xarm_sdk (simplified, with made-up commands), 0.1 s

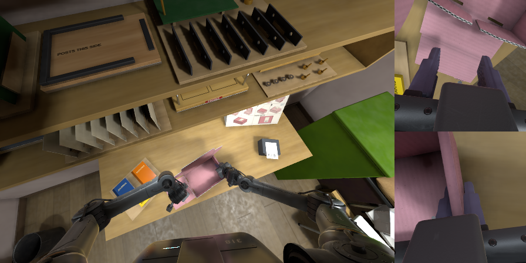R 319 -160 24, 45 24 -86, 46 -89 0, 13. L 182 88 107, 2 1 -100, -74 -67 -2, 53. Base. Head -5 69. Camera 216 -5 973, 36 -3 -93, -9 -100 0
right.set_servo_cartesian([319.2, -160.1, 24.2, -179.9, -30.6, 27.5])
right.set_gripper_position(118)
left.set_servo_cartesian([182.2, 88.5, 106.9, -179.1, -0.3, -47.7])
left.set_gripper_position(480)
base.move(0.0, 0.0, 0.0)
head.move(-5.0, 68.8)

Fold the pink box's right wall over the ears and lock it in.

right.set_servo_cartesian([320.0, -159.3, 22.1, -179.9, -31.7, 27.4])
right.set_gripper_position(33)
left.set_servo_cartesian([163.2, 118.0, 110.4, -179.2, -0.3, -28.3])
left.set_gripper_position(119)
